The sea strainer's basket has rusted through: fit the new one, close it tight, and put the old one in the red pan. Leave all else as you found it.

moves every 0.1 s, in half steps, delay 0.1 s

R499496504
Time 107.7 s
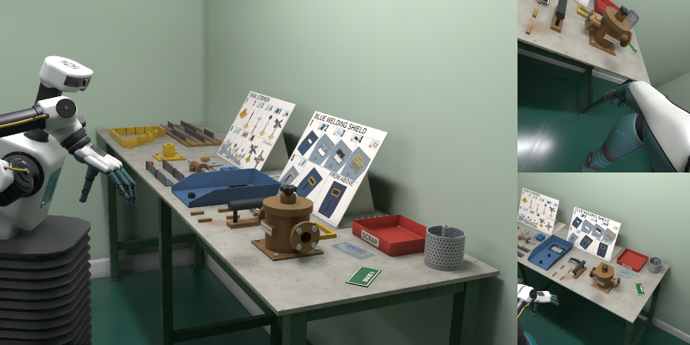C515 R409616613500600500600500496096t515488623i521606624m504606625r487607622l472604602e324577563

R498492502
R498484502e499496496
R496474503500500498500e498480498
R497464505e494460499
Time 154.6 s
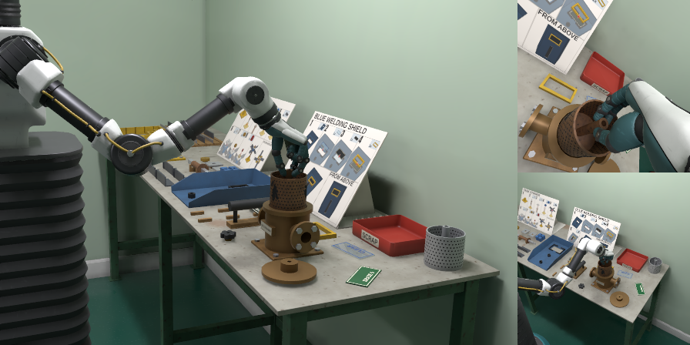C515 R518598626500600500595500530008t514535624i524557626m506559625r490541557l479541552e425588611

R498428500
R496432501
R497436503r500502499
R497452503
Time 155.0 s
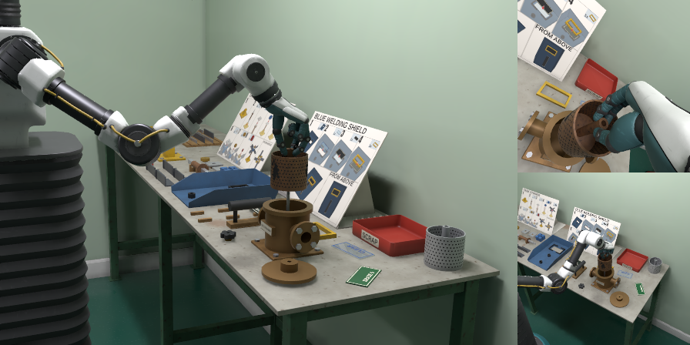C515 R518585626500600500595500530008t514535624i525556626m506559625r490542556l478542551e429582612

R497472503
hold
hold
hold
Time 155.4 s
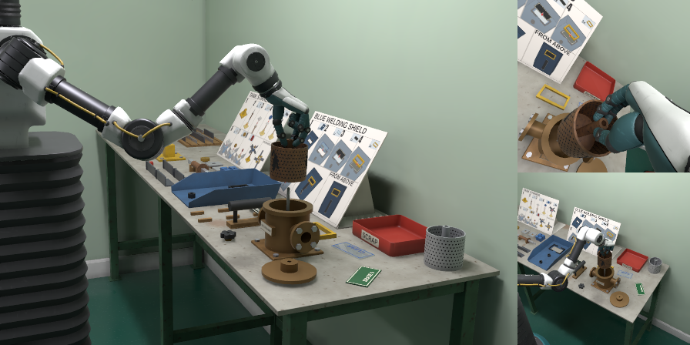C515 R518581626500600500595500530008t514535624i525556626m506559625r490543556l478542551e431579613

B501498501
B505491505
B512482510
B518472515
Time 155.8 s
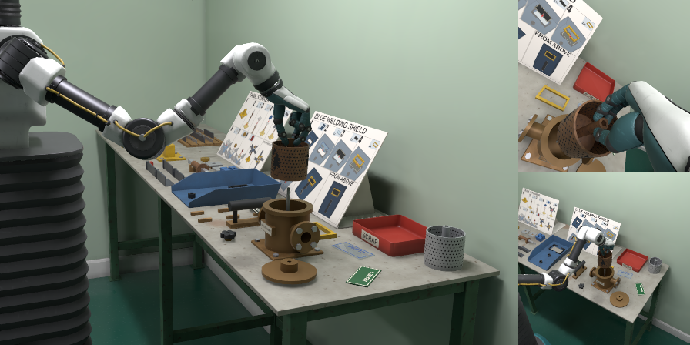C515 R520580627500600500595500531008t514535624i525556626m506559625r490543556l478542551e433579613

Rt504515495 B523463519
B528456523
B532451526
B535447528
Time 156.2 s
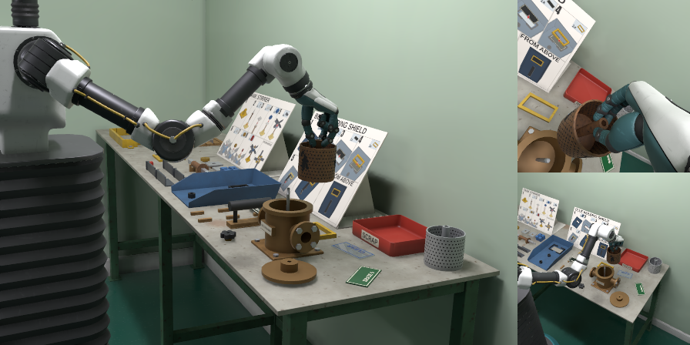C515 R539581626500600500593500537008t515535624i525557626m506559625r490543556l478542551e450579608

B536445530
B536444530
B536445530
B535447528
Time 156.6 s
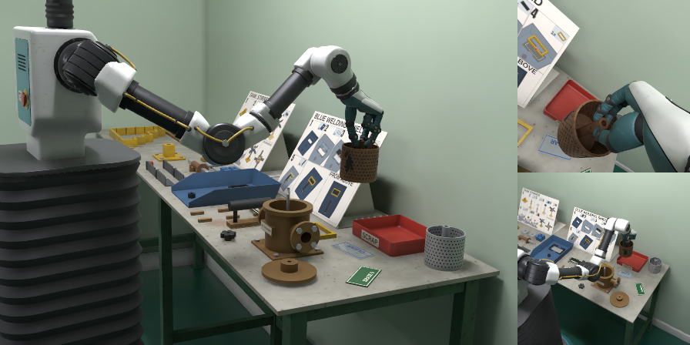C515 R565581629500600500589500545008t515535624i525557626m506559625r490543556l478542551e477579603

B532451526
B527458523
B523465520
B517473515
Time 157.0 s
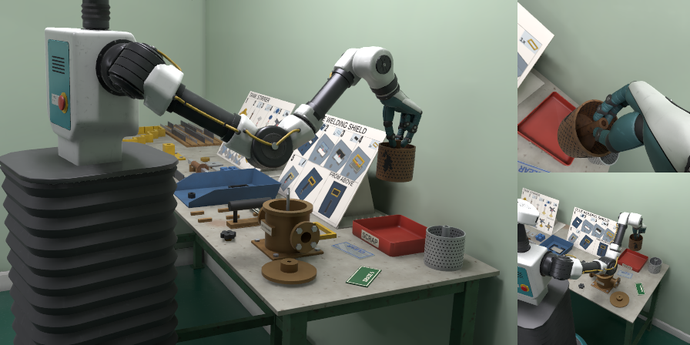C515 R587582633500600500586500552008t515535624i525557626m506559625r490543556l478542551e503579601

R492490502 B511482509
B505492504
hold
Rt505515495
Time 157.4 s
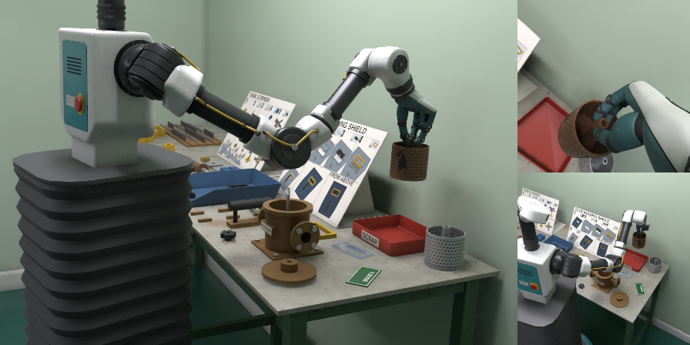C515 R594581634500600500584500554008t515535624i525557626m506559625r490543556l478542551e512579600

hold
hold
hold
hold
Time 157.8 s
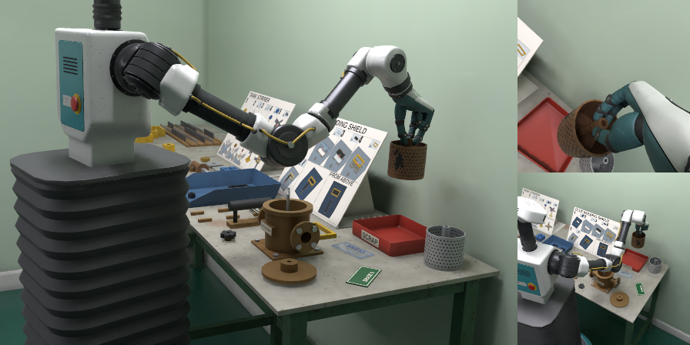C515 R593581635500600500584500553008t516535624i525557626m506559625r490543556l478542551e512579600

hold
hold
hold
hold
